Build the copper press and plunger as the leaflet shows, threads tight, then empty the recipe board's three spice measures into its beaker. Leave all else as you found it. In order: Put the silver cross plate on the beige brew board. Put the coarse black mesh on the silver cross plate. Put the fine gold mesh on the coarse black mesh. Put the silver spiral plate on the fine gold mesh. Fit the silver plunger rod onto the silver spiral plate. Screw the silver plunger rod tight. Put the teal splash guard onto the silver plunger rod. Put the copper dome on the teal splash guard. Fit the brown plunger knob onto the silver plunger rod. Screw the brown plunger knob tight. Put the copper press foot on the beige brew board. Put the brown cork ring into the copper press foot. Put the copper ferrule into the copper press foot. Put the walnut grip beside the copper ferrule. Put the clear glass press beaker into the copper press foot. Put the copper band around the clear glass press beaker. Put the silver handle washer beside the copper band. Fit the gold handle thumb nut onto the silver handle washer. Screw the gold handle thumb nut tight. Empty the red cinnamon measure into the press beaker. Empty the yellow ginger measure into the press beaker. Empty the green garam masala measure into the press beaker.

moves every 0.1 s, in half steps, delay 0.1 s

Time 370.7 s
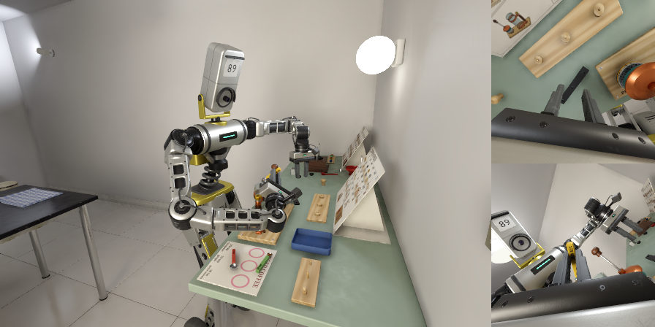C515 R528568472510446583576558528011e451586426 L568595533500600500405500467035e570540605

R498504494521498498500
R499502496510498498500
R501500497506500500500
hold
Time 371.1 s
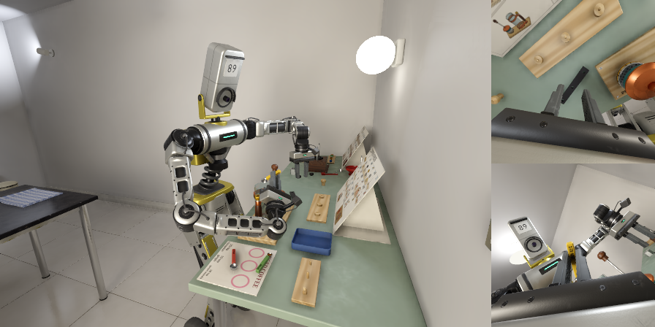C515 R528568471509437577576554535011e452589429 L568595533500600500405500467035e570540605

R501500502498500501500
R501498508482500503500
R501494514464500506500
R502492523438500507500e490430442
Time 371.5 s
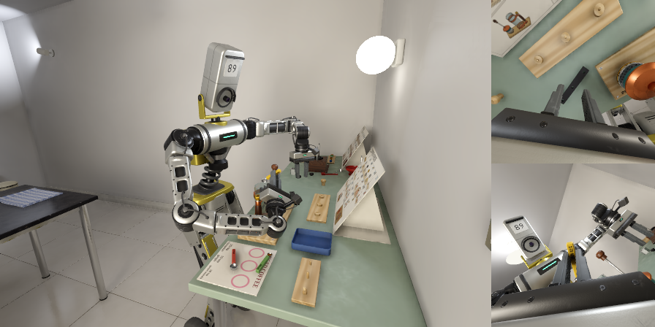C515 R528568472511448585575560527011e451586426 L568595533500600501405500467035e570540605

R504496531416500511500
R505500535402500513500
R506508536394500514500
R505514535392500515500
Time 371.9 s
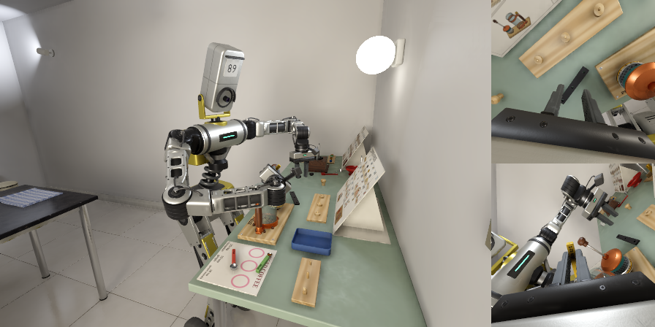C515 R529568481511524596569568475011e452563413 L568595533500600501405500467035e570540605

R504520531392502515500
R504528526392502515500
R504532520394502514500
R503534514396500513500
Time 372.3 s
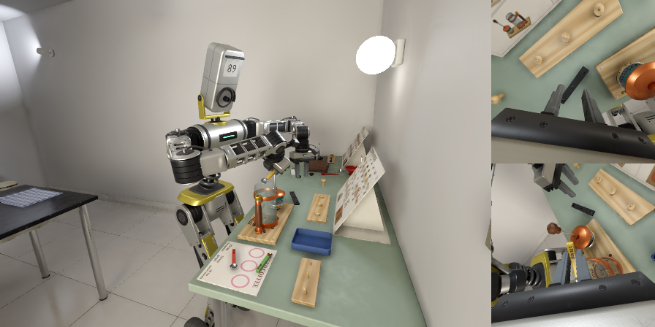C515 R530574486507581559563542435011e466536413 L568595533500600501405500467035e570540605

R503532507402500513500
R503524501422502509500e585410578
R501518497446502506500
R499510496471500503500
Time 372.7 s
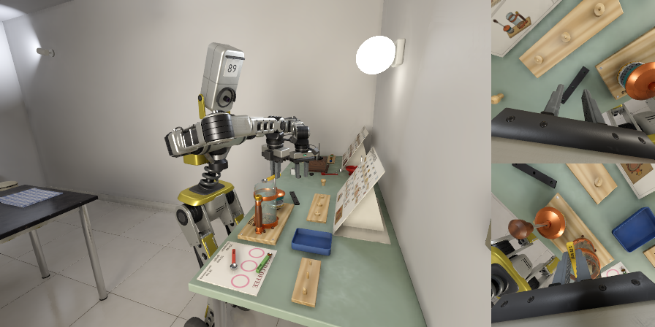C515 R530579486500600504561503421011e484517428 L568595533500600501405500467035e570540605

hold
hold
R485492474503510501500
R468482442501520502500
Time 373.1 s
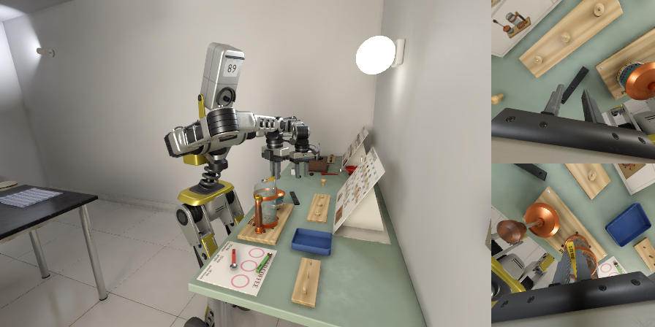C515 R529579484500600500559500420011e484516428 L568596533500600500405500467035e570540605

R454476415500528500500
R448474402500534500500
R446476395500536500500
R442482392501536502500e390502455
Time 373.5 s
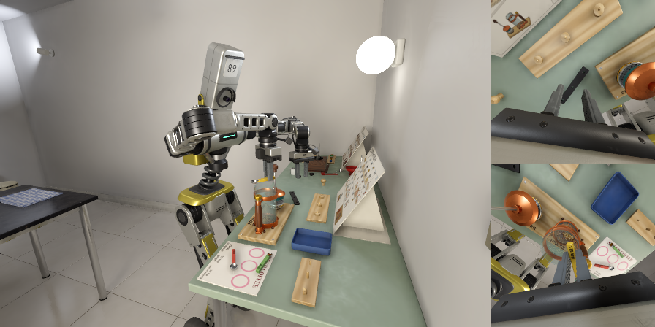C515 R519574464500600500539500408011e464515416 L568595533500600500405500467035e570540605

R442488392501536502500e389506464
R442494392501536502500
R444504391498536501500
R445516393498538501500
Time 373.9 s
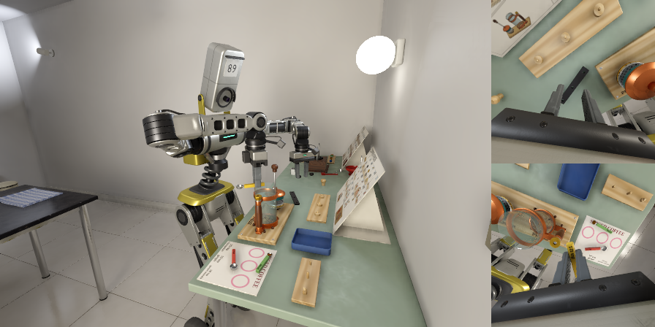C515 R506573441500600501513501401011e441518410 L568595533500600500405500467035e570540605

R447536398499540503500
R450556406501540502500
R456574416500540500500e438538501
R462586425498538501500e454530503
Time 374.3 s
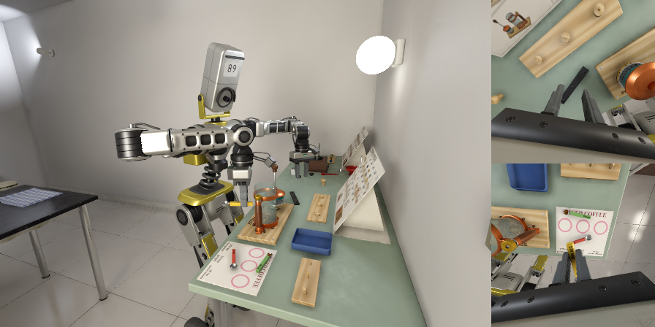C515 R496584420500600502483502401011e425527409 L568595533500600500405500467035e570540605

R465596434498536501500
R468602442498536501500
R469604443500536500500
R472602445500536500500
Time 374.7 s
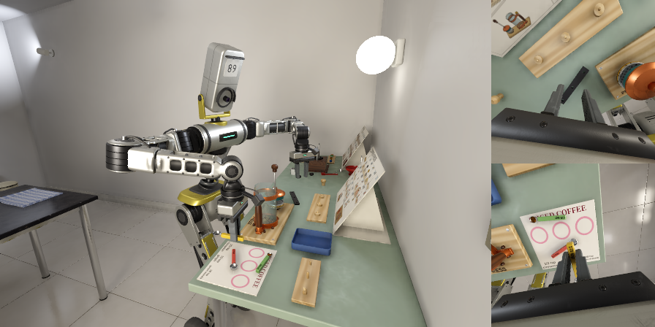C515 R489605407499600502457501410011e419534409 L568595533500600500405500467035e570540605

R475594452500530500500
R482584464498522501500
R490564480497512499500
R497544493
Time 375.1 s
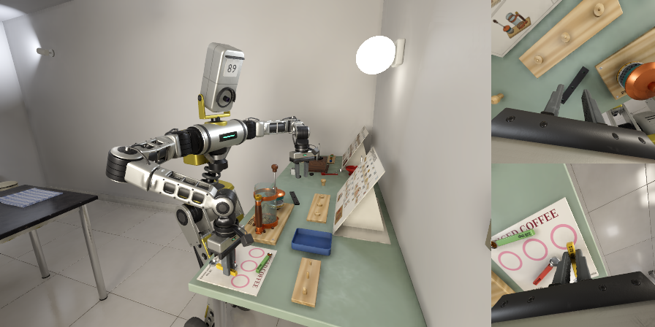C515 R485623399499600501442501418011e420539409 L568595533500600500405500467035e570540605

R500526500
R501514502500500500500
R500506500
R500504500
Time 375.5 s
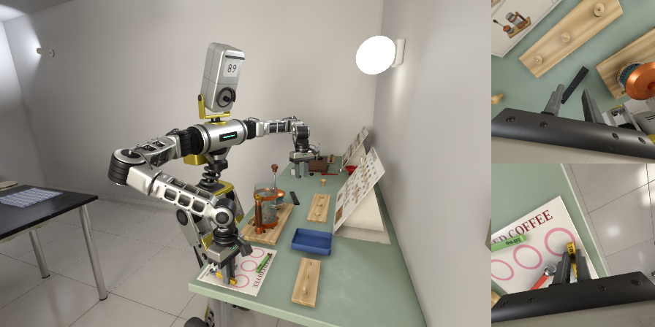C515 R485627399500600501442501418011e421540409 L568595533500600500405500467035e570540605

hold
hold
R500504500500500500515
hold
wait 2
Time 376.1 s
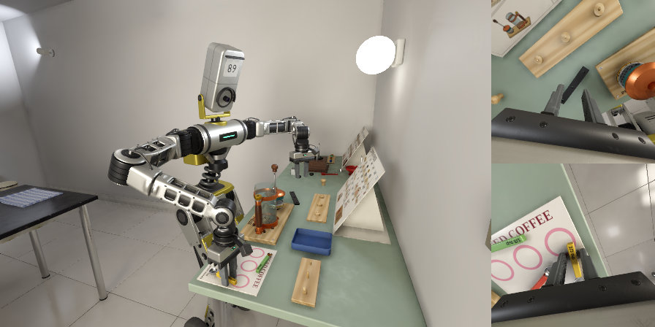C515 R485627399500600501442500419026e421540409 L568595533500600500405500467035e570540605

hold
hold
R500492500e499488498
R500472500
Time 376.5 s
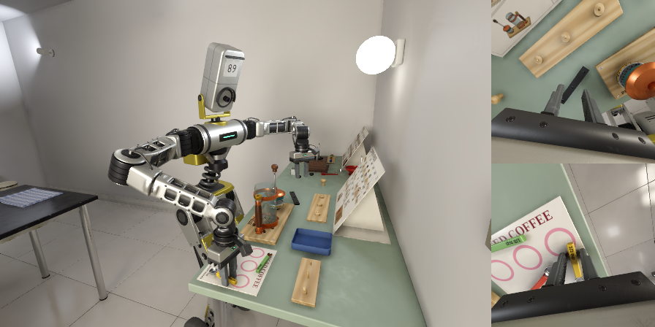C515 R485627399500600501442500419026e421540409 L568595533500600500405500467035e570540605

R502444499
R500424500
R500432500
R500466500
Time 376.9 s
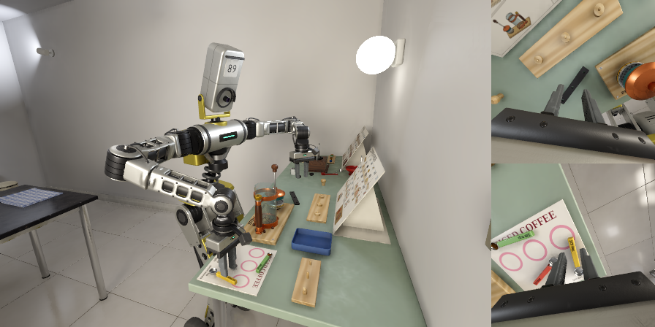C515 R485614399500600501442501418026e417536410 L568595533500600500405500467035e570540605

hold
hold
hold
R512498508500522500500
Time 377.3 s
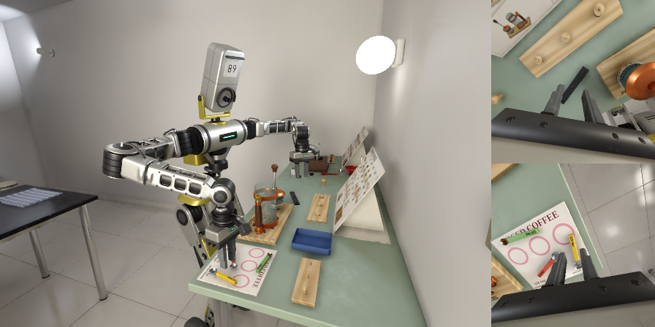C515 R485612399500600501442501418026e417536410 L568595533500600500405500467035e570540605

R527496513500546500503
R538494519500564500500
R545492521500576500503
R547492522500582500500e546488492
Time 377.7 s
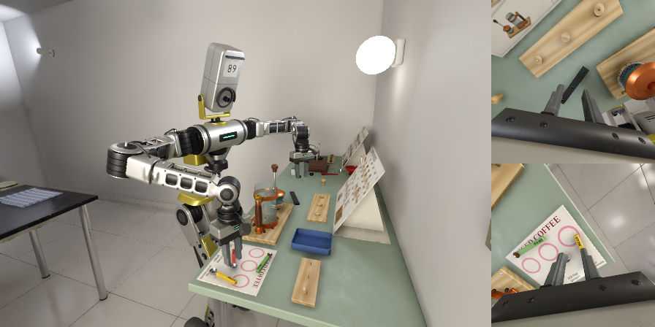C515 R491611402500600501417501444031e423536408 L568595533500600501405500467035e570540605

R547492522500582500500e545490493
R547492522498582501500e545492495
R546494525498582501503
R546496523500582500500
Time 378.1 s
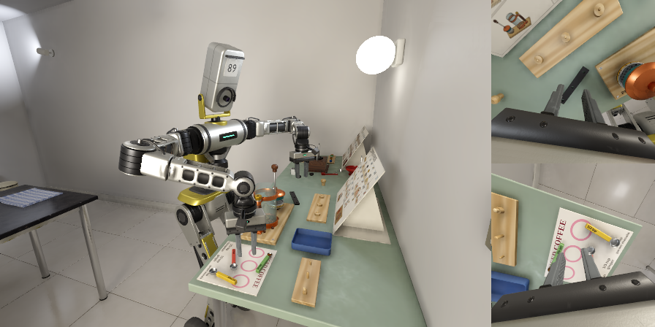C515 R501610407500600500400500502034e433534407 L568596533500600501405500467035e570540605

R543502522500578500500
R532516515500554500500
R516526509500528500500
R505524502
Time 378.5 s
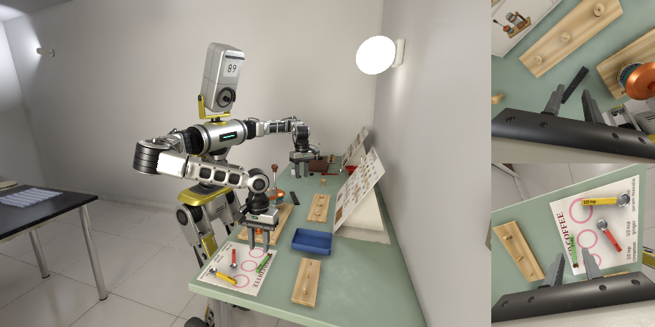C515 R509611411500600500412500547034e440535407 L568595533500600500405500467035e570540605

R500516500500502500500
R500508500
hold
hold
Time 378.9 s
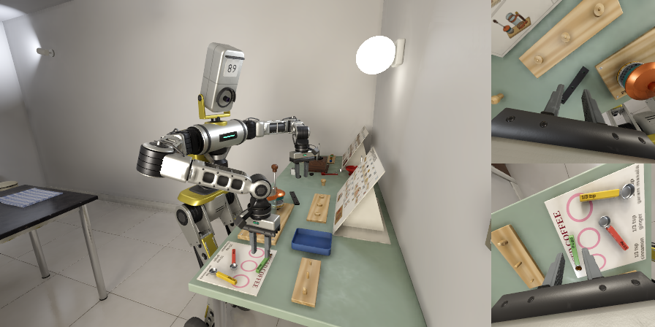C515 R509615411499600500413499549034e441536407 L568595533500600500405500467035e570540605

hold
hold
R498518501500502500500
R498536501499504498497
R499546503
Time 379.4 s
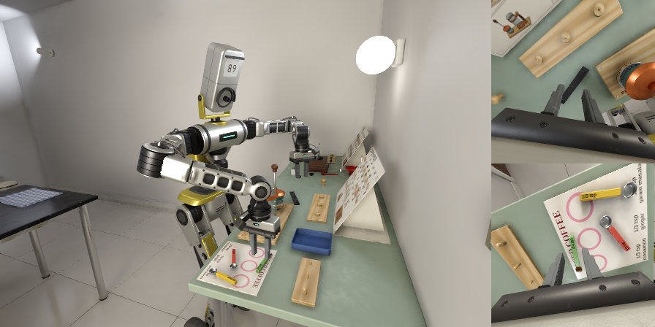C515 R509618411500600500413500550032e441537407 L568595533500600500405500467035e570540605

R501542502500500500497
R500536500500500500497
R500528500500500500497e509506501
R498516501500500500497
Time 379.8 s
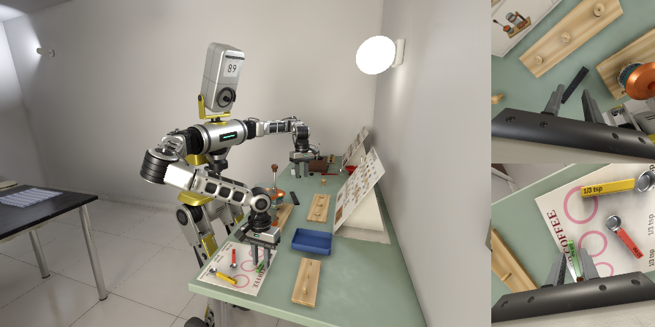C515 R509626411500600500414500550026e444540407 L568595533500600501405500467035e570540605

R500504500499500498497
R500500500500500500497
R500500500500500500497
R500500500500500500497
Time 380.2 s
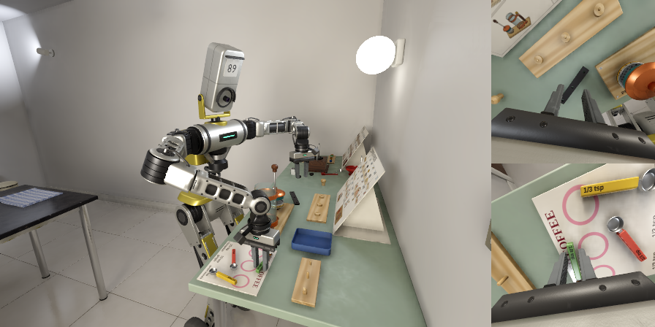C515 R509627411500600500414500550020e444540407 L568595533500600500405500467035e570540605

R500500500500500500497
R500500500500500500497
R500500500500500500497
R500500500500500500497
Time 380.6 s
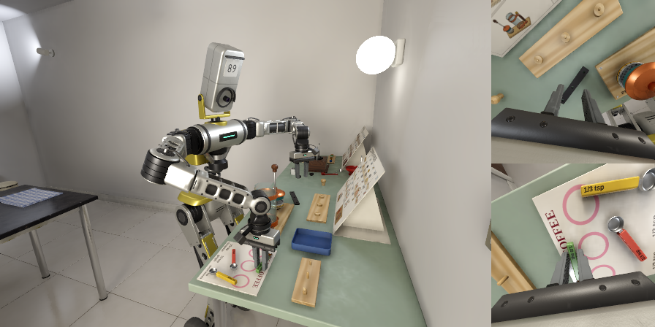C515 R509627411500600500414500550014e444540407 L568595533500600501405500467035e570540605

R500500500500500500497
R500500500500500500497
hold
R500500500500500500497
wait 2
R500476500
R500450500
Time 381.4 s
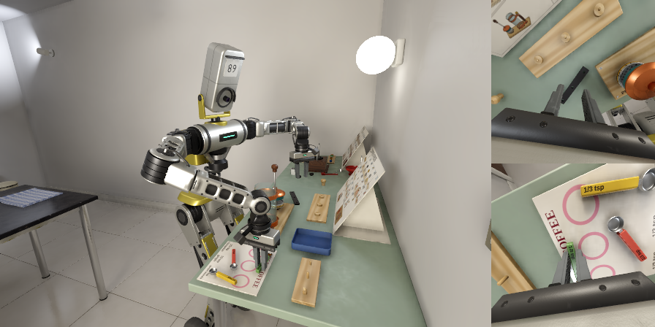C515 R509626411500600500414500550011e443540407 L568595533500600501405500467035e570540605

R501428502500496500500
R503416507500488500500
R506412521500468500500
R509414535500450500500
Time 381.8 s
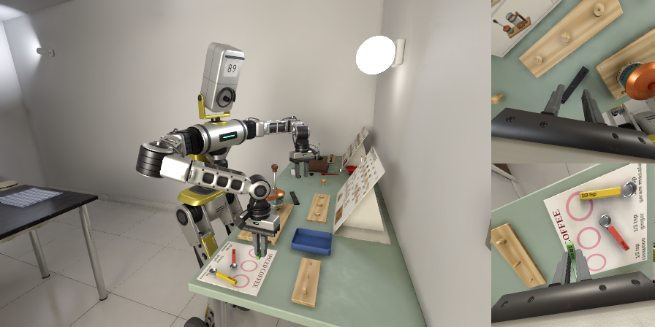C515 R509610413501600500410501544011e440533407 L568595533500600501405500467035e570540605

R512422542501438502500e508464503
R516428547501430502500e519464505
R515432550501428502500
R515434550500430500500
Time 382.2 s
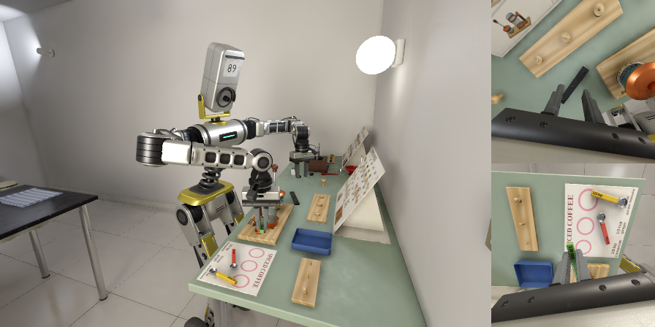C515 R512594422500600500400500498011e442526408 L568596533500600501405500467035e570540605

R514440552502430499500
R515446554500430500500
R519454559500430500500
R521462563500430500500
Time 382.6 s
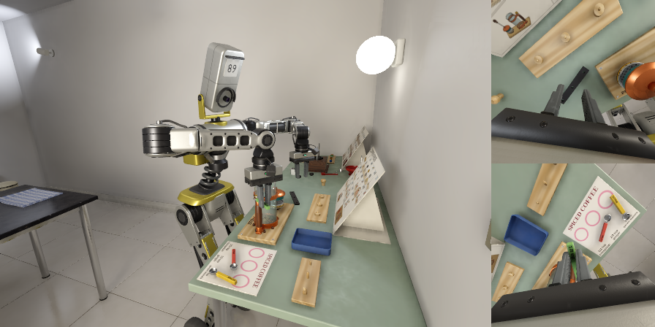C515 R515581433500600500414500448011e448522410 L568595533500600501405500467035e570540605

R520474567501428502500e544480513
R520482574501428502500
R525490578502430499500
R525498580502430499500
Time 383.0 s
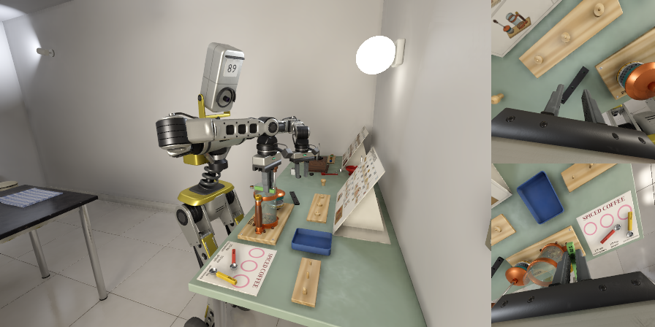C515 R520576449500600500453500412011e459519413 L568595533500600501405500467035e570540605

R525500580500430500500
R523500581500430500500
R524500583502430499500
R524500583502430499500
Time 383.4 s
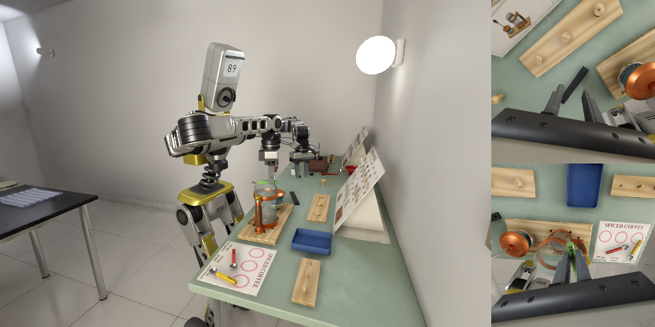C515 R525576466499600500503500400011e473519419 L568595533500600501405500467035e570540605

R526500582500430500500e564496543
R525504578500432500500e561498547
R518510562502446499500
R512516541502464499500
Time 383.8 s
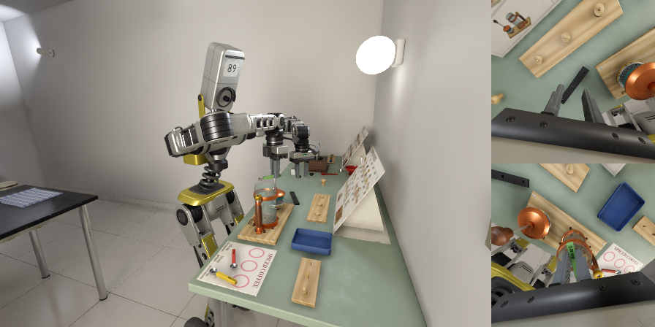C515 R530576483499600500551500414011e485519428 L568595533500600501405500467035e570540605

R505516519
R502514506500496500500
R500508500
hold
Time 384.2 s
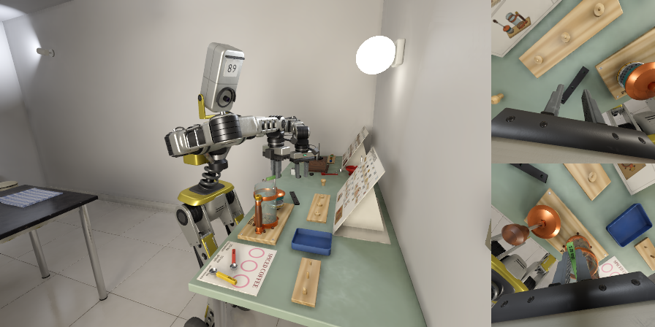C515 R531579487499600500561501421011e487521430 L568595533500600501405500467035e570540605

hold
hold
hold
R500498500504500499500
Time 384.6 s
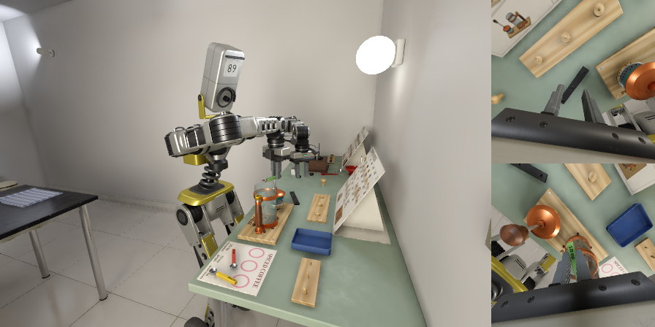C515 R531579487499600500561501420011e487521430 L568595533500600500405500467035e570540605

R500490500524500495500
R499482498546500492500
R498474494570500492500
R498468494584498490500
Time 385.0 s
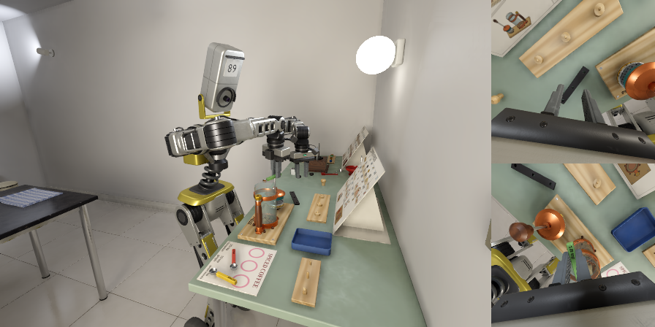C515 R531577487503597523561517423011e477529419 L568595533500600500405500467035e570540605

R499468487590500488500
R500472483585500488500
R499478481577500489500
R497482482569500490500
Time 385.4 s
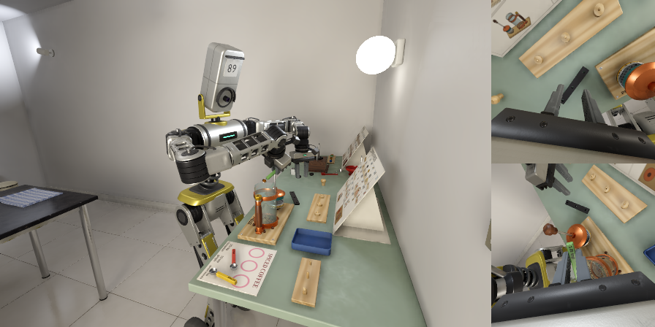C515 R530570484510564576564555446011e459550412 L568595533500600500405500467035e570540605

R497486482564500492500
R497488482562500493500
R496492480562498493500
R498494479561498491500
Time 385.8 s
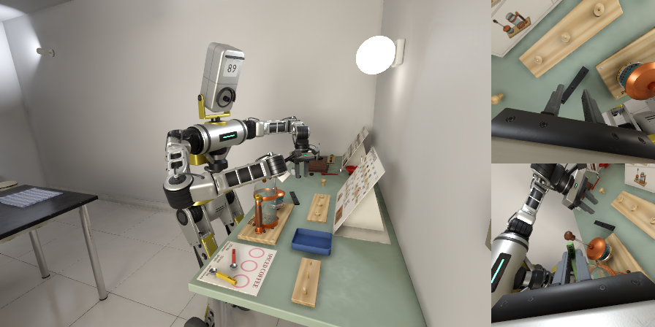C515 R530567480512521597568569476011e452566414 L568595533500600500405500467035e570540605

R498496479559500492500
R496498478559500492500
R496502478559500492500e499558537
R498504479557500492500
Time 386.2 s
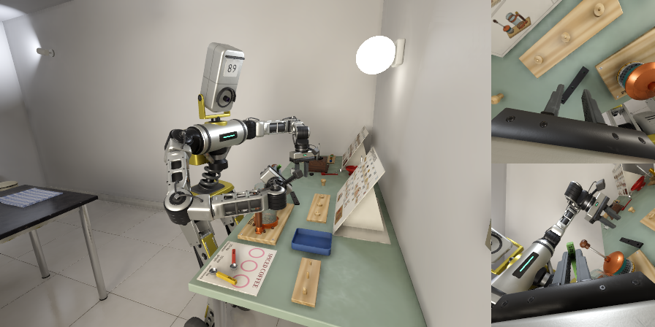C515 R529567475512477596572569508011e450580421 L568595533500600500405500467035e570540605

R497504482552500495500
R498506484545498495500
R498504490533500496500
R500504496520500496500
